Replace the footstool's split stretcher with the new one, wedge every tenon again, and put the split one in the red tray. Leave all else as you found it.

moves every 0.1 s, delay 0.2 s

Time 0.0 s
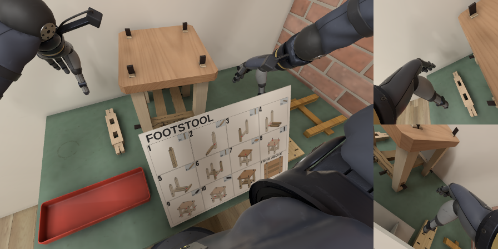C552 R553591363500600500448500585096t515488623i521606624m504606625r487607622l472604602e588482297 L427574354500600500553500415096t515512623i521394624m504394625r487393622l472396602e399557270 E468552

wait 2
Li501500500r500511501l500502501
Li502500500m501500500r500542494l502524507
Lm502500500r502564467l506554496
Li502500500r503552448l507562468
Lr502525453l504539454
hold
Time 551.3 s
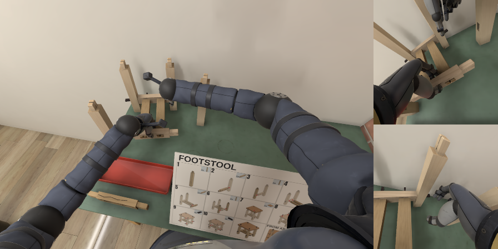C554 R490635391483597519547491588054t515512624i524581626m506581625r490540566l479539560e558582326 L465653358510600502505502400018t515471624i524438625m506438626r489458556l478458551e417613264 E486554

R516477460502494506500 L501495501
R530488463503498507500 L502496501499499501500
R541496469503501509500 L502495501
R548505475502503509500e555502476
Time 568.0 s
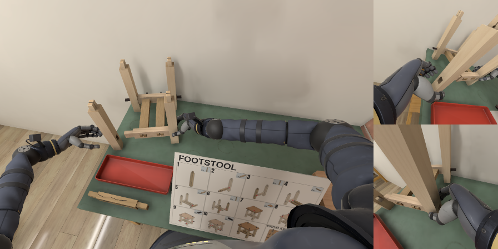C554 R489652360429570492492504600030t514523624i523568626m505568625r490543556l478542551e594590310 L412649348590544505506499400054t515488624i521419625m504418625r488418622l473416609e397608249 E486554

hold
L500500499
hold
L501500500
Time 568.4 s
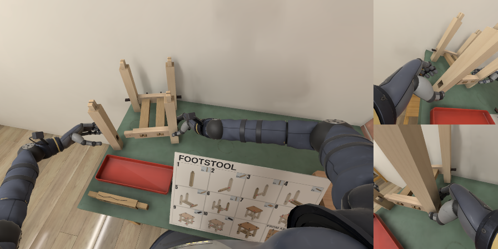C554 R489652360429570492492504600030t514523624i523568626m505568625r490543556l478542551e594590310 L413649350591542505506500400054t515488624i521419625m504418625r488418622l473416609e400607255 E486554

L507502500
L514505501
L518507501
L517507501
L515506501500501500500
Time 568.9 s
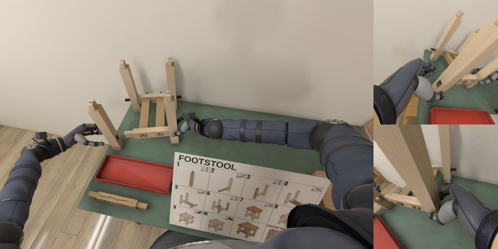C554 R489652360429570492492504600030t514523624i523568626m505568625r490543556l478542551e594590310 L416651351591542505506500400054t515488624i521419625m504418625r488418622l473416609e401608255 E486554

L512505500
L507503500
hold
hold
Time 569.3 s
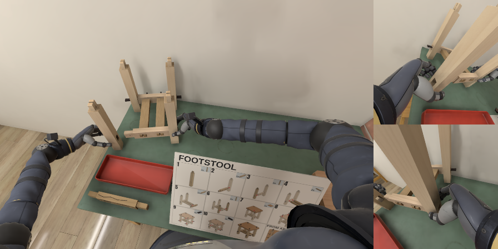C554 R489652360429570492492504600030t514523624i523568626m505568625r490543556l478542551e594590310 L422653351591542504505500400054t515488624i521419625m504418625r488418622l473416609e404610254 E486554

hold
Lt500495500i500505500m500505500r500505500l500506500
hold
Lt500495500i500505500r500505500l500506500
Lt500496500i500505500m500505500r500505500l500506500
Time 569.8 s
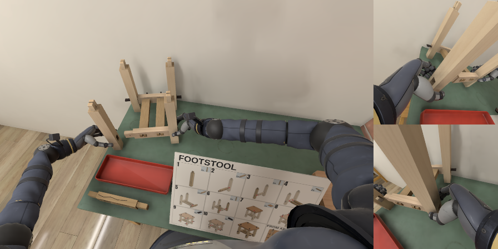C554 R489652360429570492492504600030t514523624i523568626m505568625r490543556l478542551e594590310 L423654351591542504505500400050t515486624i521421625m504421625r488420622l473419609e404611254 E486554

Lt500496500i500505500r500505500l500506500
Lt500496500i500505500m500504500r500505500l500505500
Lt500496500i500505500m499504500r500506500l500505500
Lt500496500i500501500m499504500r500506500l500505500
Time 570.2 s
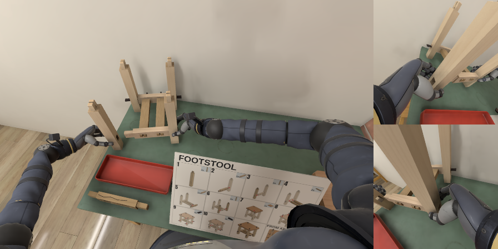C554 R489652360429570492492504600030t514523624i523568626m505568625r490543556l478542551e594590310 L423654351591542504505500400039t515481625i521427625m505426625r488427622l473427609e404611254 E486554

Lt500495500i500499500m500504500r500506500l500505500
Lt499500500m500505500r500500499l500505500
Lt500495499i500503500m500501500r500502499l500501500
Lt501481495i500511498m500503499r500504499
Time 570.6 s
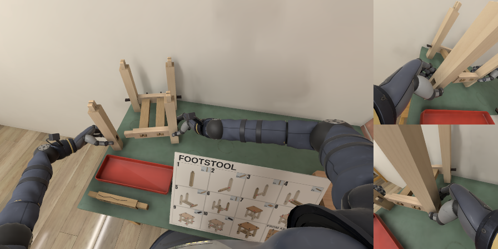C554 R489652360429570492492504600030t514523624i523568626m505568625r490543556l478542551e594590310 L423654351591542504505500400034t515478625i521429625m504430625r488431622l473433609e404611254 E486554

Lt503468489i499517495m500506497r500504499
Lt503464487i499518495m501509497r500505499
Lt503465487i499519494m501510497r500506498l500501500
hold
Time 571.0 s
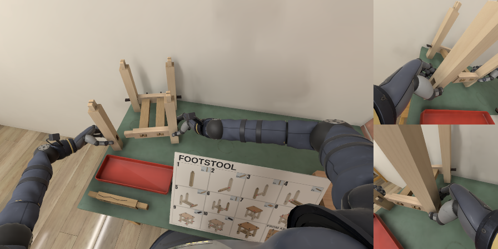C554 R489652360429570492492504600030t514523624i523568626m505568625r490543556l478542551e594590310 L423654351591542504505500400031t516476624i521431625m504430625r487431622l472433609e404611254 E486554

Li500520494
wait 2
L501494500
L502490501499499500500
L507493506499498501500
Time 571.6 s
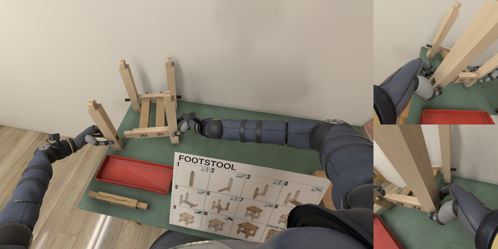C554 R489652360429570491492504600030t514523624i523568626m505568625r490543556l478542551e594590310 L423654351591542504505500400030t516476624i522431625m504431625r487431622l472434609e404611254 E486554

L512499510498498501500
L513501508
L510502504500499500500
L506501500
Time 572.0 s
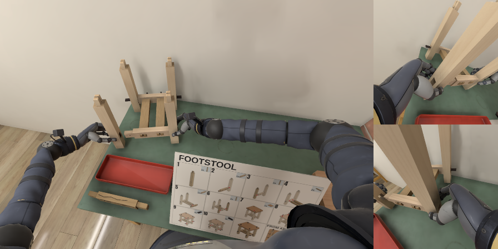C554 R489652360429570492492504600030t514523624i523568626m505568625r490543556l478542551e594590310 L426652354590543505507498400030t516476624i522431625m504431625r487431621l472434609e404611254 E486554

hold
hold
L500499500
hold
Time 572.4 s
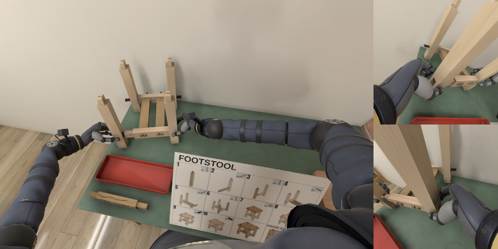C554 R489652360429570492492504600030t514523624i523568626m505568625r490543556l478542551e594590310 L428653354590543506508498400030t516476624i522431625m504431625r487431621l472434609e406612254 E486554

hold
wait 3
L500502501502502498500t501466487m500511496r501505499
L500505502503503496500
L501503501502503497500
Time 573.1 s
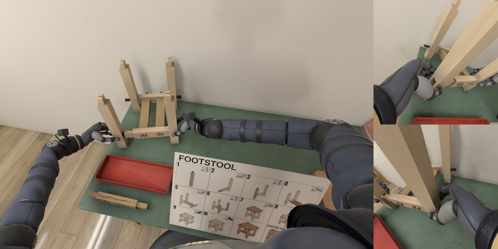C554 R489652360429570491492504600030t514523624i523568626m505568625r490543556l478542551e594590310 L429653355590543506508498400030t516476624i522431625m504431625r487431621l472434609e406612254 E486554

L501501500
hold
hold
hold
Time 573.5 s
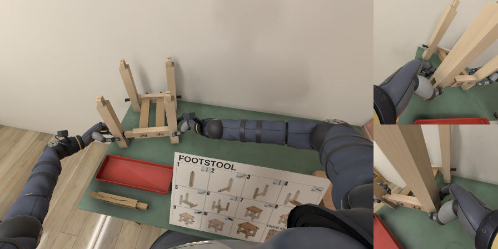C554 R489652360429570492492504600030t514523624i523568626m505568625r490543556l478542551e594590310 L429654355592540504504501400030t516476624i522431625m504431625r488431622l472434609e407611258 E486554

hold
L502501499500500499500
L504502499500499498500
L506502500
L507501500500500499500
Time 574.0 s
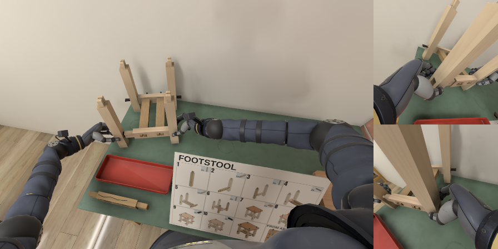C554 R489652360429570492492504600030t514523624i523568626m505568625r490543556l478542551e594590310 L429654355592539504504501400030t516476624i522431625m504431625r488431622l472434609e408611258 E486554

L508501500
L508501500
L507501500
L507501500
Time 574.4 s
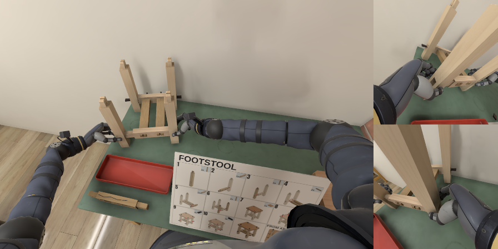C554 R489652360429570492492504600030t514523624i523568626m505568625r490543556l478542551e594590310 L431654355592538505505501400030t516476624i522431625m504431625r488431622l472434609e409612258 E486554

L508501500
L509501500
L509501500
L509501500
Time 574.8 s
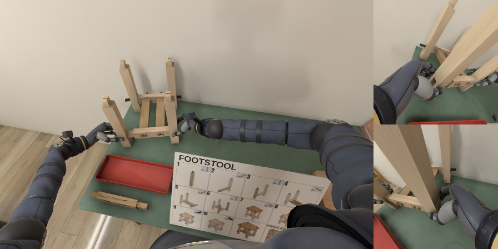C554 R489652360429570492492504600030t514523624i523568626m505568625r490543556l478542551e594590310 L433654356592538505505501400030t516476624i522431625m504431625r488431622l472434609e410613257 E486554

L508500500
L508500500
L509500500
L509500500
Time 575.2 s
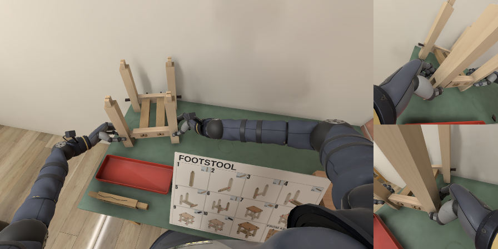C554 R489652360429570492493504600030t514523624i523568626m505568625r490543556l478542551e594590310 L435654356592538505505501400030t516476624i522431625m504431625r488431622l472434609e410613257 E486554

L509500500
R500499500500500500500 L500499500500500500500
L498500500
hold
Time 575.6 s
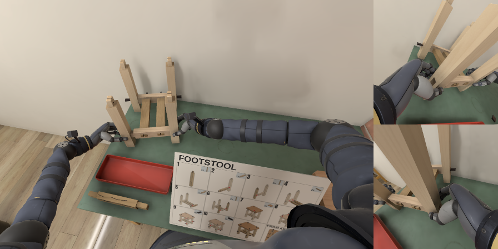C554 R490652360429570492493504600030t514523624i523568626m505569625r490543556l478542551e594590310 L437654356592538505505501400030t516476624i522431625m504431625r488431622l472434609e411614256 E486554

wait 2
R501499500
hold
L501501500500501500500
L503501500
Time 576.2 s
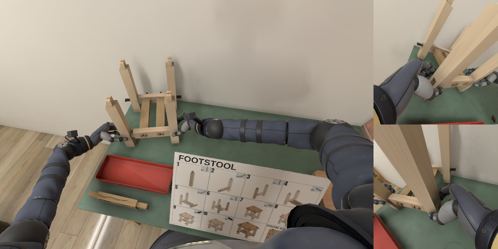C554 R489652360429570492493504600030t514523624i523568626m505568625r490543556l478542551e594590310 L436654356592538505505501400030t516476624i522431625m504431625r488431622l472434609e411614256 E486554

L504501500
L505501500500500499500
L507501500
L508501500
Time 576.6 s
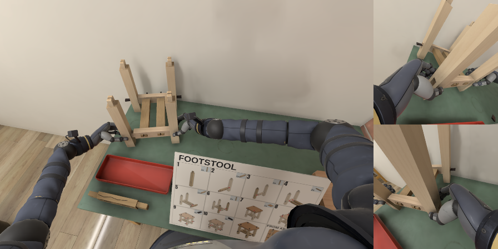C554 R490652360429570492493504600030t514523624i523568626m505568625r490543556l478542551e594590310 L437654356592538505505501400030t516476624i522431625m504431625r488431622l472434609e411614257 E486554

Rt507536486m500483494 L510501500
R500499500500500500500 L500500500
hold
hold
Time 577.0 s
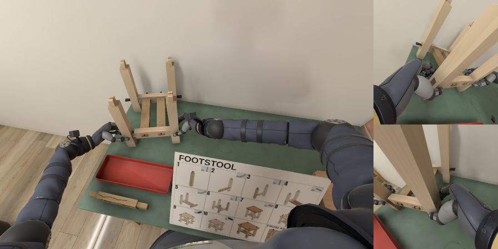C554 R490653360429570492493504600030t514523624i523568626m506569625r490543556l478542551e595589310 L438654356593537505505501400030t516476624i522431625m504431625r488431622l472434609e411614257 E486554

hold
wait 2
L500501500
L502501500499500500500
L504502500
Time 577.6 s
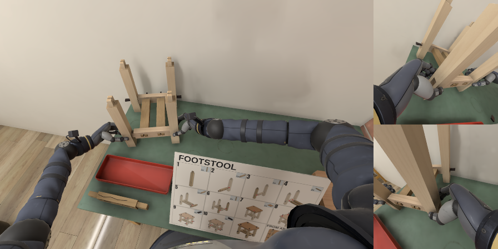C554 R490653360429570492493504600030t515523624i523568626m506568625r490543556l478542551e594590310 L438654356593537504504501400030t516476624i522431625m504431625r488431622l472434609e411614257 E486554

L506502500
L507502500499501499500
R500499500 L500500500500500500500
L499500500500500500500
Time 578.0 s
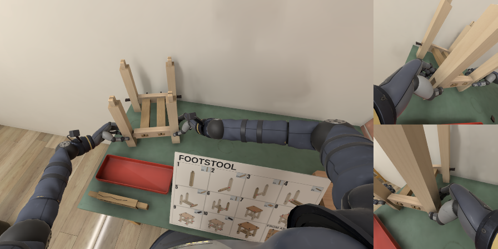C554 R490653361429570492493504600030t514523624i523568626m506569625r490543556l478542551e595589310 L438654356593537505505500400030t516476624i522431625m504431625r488431622l472434609e412614257 E486554

hold
hold
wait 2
L501501500
L502502500499500499500
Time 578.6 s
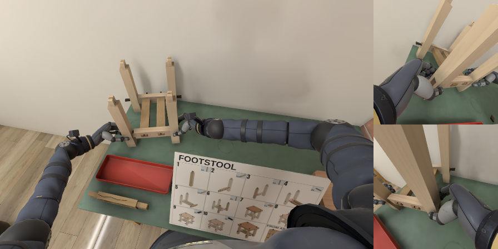C554 R490653360429570492493504600030t515523624i523568626m506569625r490543556l478542551e594589310 L438654356593537504505500400030t516476624i522431625m504431625r488431622l472434609e411614257 E486554

L504502500
L506502500
R500499500 L507502500499501499500
L509502500
L510502500
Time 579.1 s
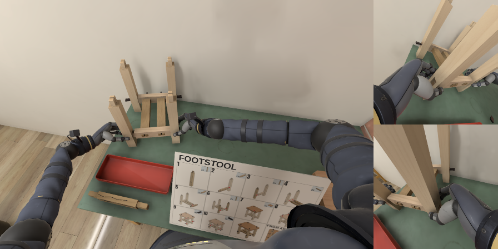C554 R490653361429570492493504600030t514524624i523568626m506569625r490543556l478542551e595589310 L439654356593537504505500400030t516476624i522431625m504431625r488431622l472434609e412614257 E486554

hold
R500499500500500500500 L500500500500500500500
L499501500
hold
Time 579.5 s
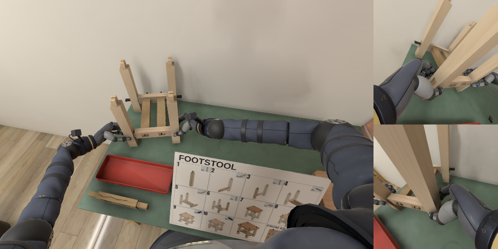C554 R491653361430570492493504600030t514524624i523568626m506569626r490543556l478542551e595589310 L440654356593536504504499400030t516476624i522431625m504431625r488431622l472434609e412614257 E486554

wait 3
L500501499
L502502499
L504502500499500499500
L505503500
L506503500499501499500
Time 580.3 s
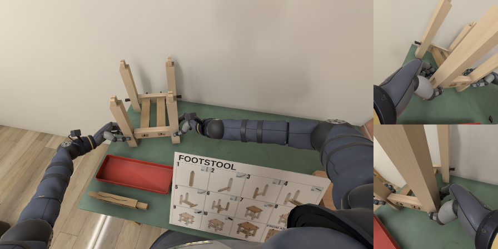C554 R490653360430571492493504600030t515523624i523568626m506569626r490543556l478542551e595589310 L440654356593536504505500400030t516476624i522431625m504431625r488431622l472434609e412614257 E486554

L506503500
R500499500 L506503499
R501500500 L500500500500500500500
hold
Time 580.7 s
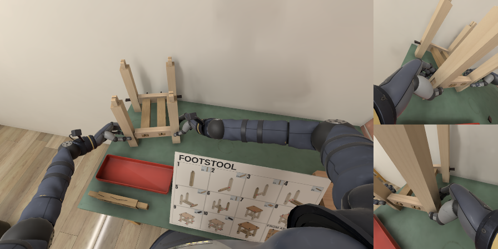C554 R491653361430571492493504600030t514524624i523568626m506569626r490543556l478542551e595589310 L440654357594535504504499400030t516476624i522432625m504431624r488431622l472434609e413614258 E486554

L500501500
hold
R500499500
hold
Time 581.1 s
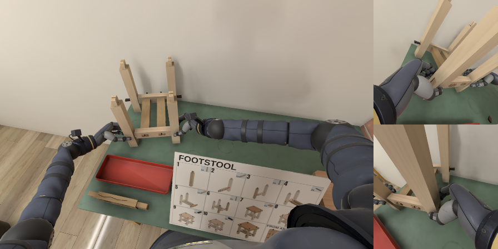C554 R491653361429570492493504600030t515524624i523568626m506569626r490543556l478542551e595590310 L440654356594535504504499400030t516476624i522431625m504431625r488431622l472434609e413614257 E486554

hold
L501502499
L503502499
L504503500
L505503500499501499500
L506503500
hold
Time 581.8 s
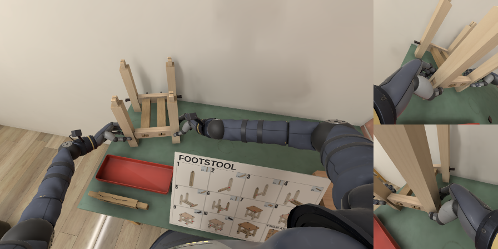C554 R491653361430571492493504600030t515524624i523568626m506569626r490543556l478542551e595590310 L440654356594535504505499400030t516476624i522432625m504431625r488431622l472434609e413614257 E486554

L504503499499500500500
hold
hold
R500499501 L504503499
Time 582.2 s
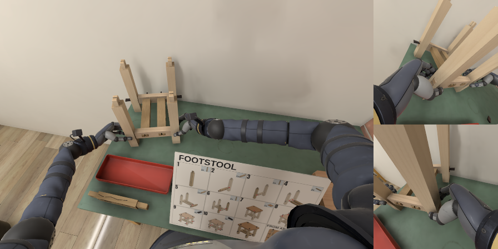C554 R491653361430571492493504600030t515524624i523568626m506569626r490543556l478542551e595590310 L441654357594535503504499400030t516476624i522432625m504431624r488431622l472434609e413614258 E486554

R498500501501500501500 L505502500500500500500
R497501501
R498502500501499501500 L504504500
L503504499
R500501500 L503504499
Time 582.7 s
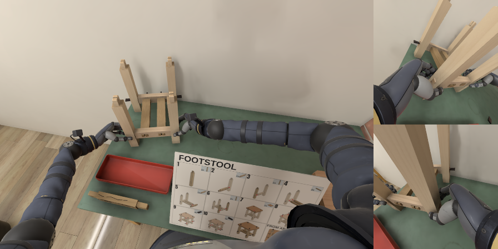C554 R490654361429570493493503600030t514523624i523568626m506569626r490543556l478542551e594591309 L441654357594535504505499400030t516476624i522432625m504431624r488431622l472434609e413615257 E486554

hold
hold
L500500501500500500500i498520493m500509497r501504499
Rt506535486m500482492
hold
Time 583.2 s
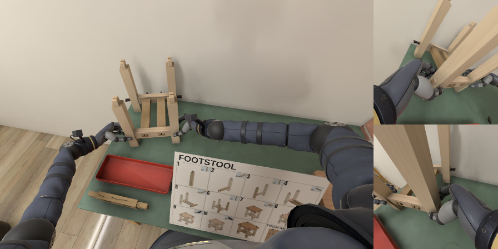C553 R490654361429570493492502600030t515524624i523568626m506569626r490543556l478542551e594591309 L441654357594535504505500400030t516476624i522432625m504431624r488431622l472434609e413615258 E486554

hold
L500501500
L500500500
hold
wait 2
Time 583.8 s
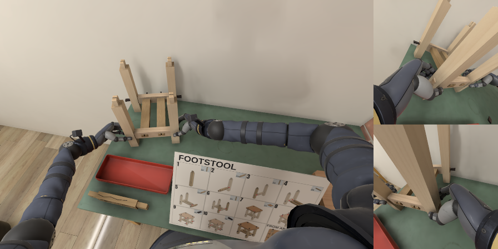C554 R490654361429570493492502600030t516523624i523568626m507568625r490543556l478542551e594591309 L441654356594535504505500400030t515476624i520431625m504431624r489431622l472434609e413615257 E486554

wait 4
Rt504529491i499485496m499486495 Lt502471491i500516496m501508498r500503500
Rt501512498i500494499m499494499 Lt500489498i500506499m500503500r500501500
Rt500499500i500501500m500501500 Lt500501500i500499500m500499500r500499500l500499500
Rt500498500i499502500m500502500 Lt500502500i500498500m500498500r500498500l500498500
R499501500t500498500i499503500m501503500 Lt500502500i500497500m500497500r500497500l500496500
Rt500497500i500504500m500504500 Lt500503500i500496500m500496500r500496500l500495500
Rt500490500i500510500m500510500r500499504l500499501 Lt500511499i500489500m500489500r500489500l500486500
Rt500491500i500510500m500510500l501498505 Li500491500m500491500l501488500
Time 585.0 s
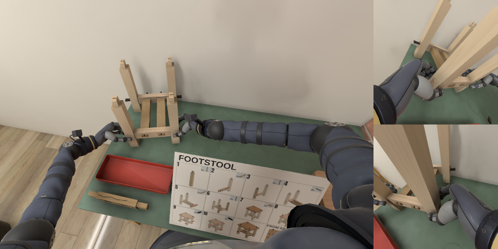C554 R490654361429570493492502600035t515520625i523570626m506571626r490543556l478542551e594591309 L441654356594535504505499400036t515479625i521429625m504429625r488429622l472432609e413615257 E486554

Rt500494500r500497504l500499504 Lt500506500r499493500
Rt500499500r500499505l500499503 Ll500495500
Rr500499505l501499505
Rl501499504 Lt500499500
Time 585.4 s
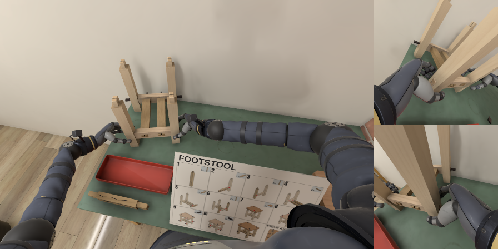C554 R490654361429570493492502600054t515511625i523580626m507581626r490541560l478540554e594591309 L441654356594535504505499400055t515489624i521419625m504419625r488419622l473419609e413615257 E486554

Rl501500504
Rr500500501
Rr500500501
hold
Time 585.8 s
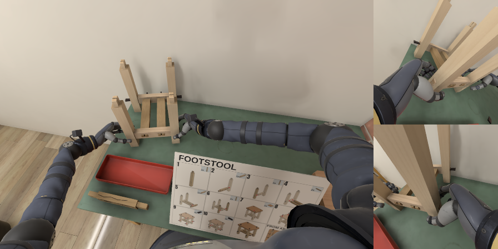C554 R490654361429570493492502600055t515512625i523581626m507581626r490540565l479539559e594591309 L441654356594535504505499400054t515488624i521419625m504419625r487418622l472416609e413615257 E486554

hold
R509491501 L490498499
R517482502 L479496498
R522478502 L473493498
R521479502 L474490498499501500500
R520477505500503500500 L478483500495501500500
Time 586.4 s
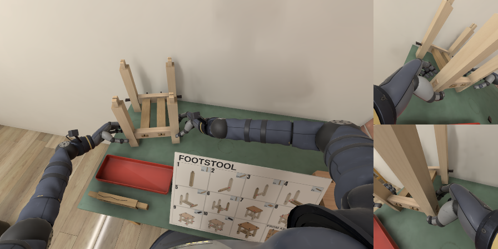C554 R495649361429570493492502600055t515512625i523581626m507582626r490540566l479539560e600586308 L435653356594535504505500400054t515488624i521419625m504419625r487418622l472416609e410613258 E486554

R518474509500507501500 L484475501491500501500
R516469513499512502500 L491467502487500503500
R515463515499515503500e511489496 L494460502484500504500
R513459515500517504500e508490498 L495454503483500504500
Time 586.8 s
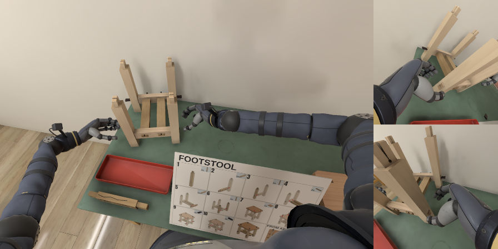C554 R502640364428569496497502600055t515512625i523581626m507582626r490540566l479539560e606581307 L427646356594535501504493400054t515488624i521419625m504419625r487418622l472416609e405610258 E486554

R510457515501517504500e506492499 L495453503483499504500
R504456513501517505500e501495502 L495453504483498505500
R499455510501517505500e496497506 L495453504483498505500
R494455505501517505500e490499510 L495454503483498505500
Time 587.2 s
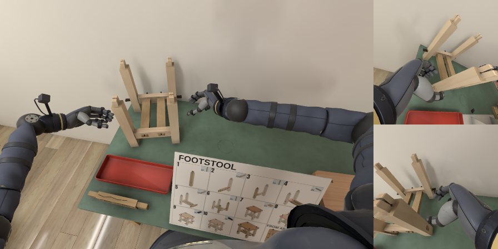C554 R508623371426566514521503598055t515512625i523581626m507582626r490540566l479539560e610577306 L425628357591540493506469405054t515488624i521419625m504419625r487418622l472416609e395602258 E486554

R490455501501516505500e486502512 L496456502484498505500
R488460498501515506500e482502514 L497460501485498504500
R488467496500514506500 L498465500486498504500
R489473495500514505500 L499471500489499503500
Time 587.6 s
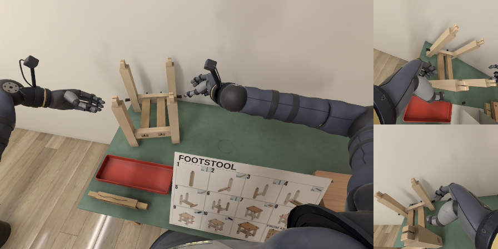C554 R506604374427560533544504590055t515512625i523581626m507582626r490540566l479539560e606576309 L423609358588545485512448416054t515488624i521419625m504419625r487418622l472416609e388589265 E486554

R490479495499513504500 L499477500492499503500
R493488497499508502500 L499487499495500502500
L500495500
R500500500
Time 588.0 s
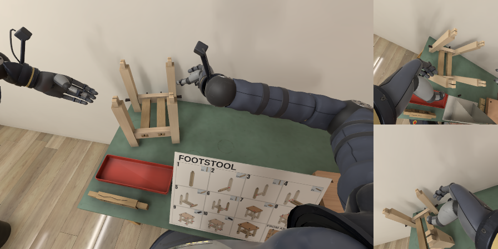C554 R502591373431554548561509579055t515512625i523581626m507582626r490540566l479539560e597578315 L422596357586546480517435426054t515488624i521419625m504419625r487418622l472416609e387580271 E486554

hold
hold
R500500500
hold
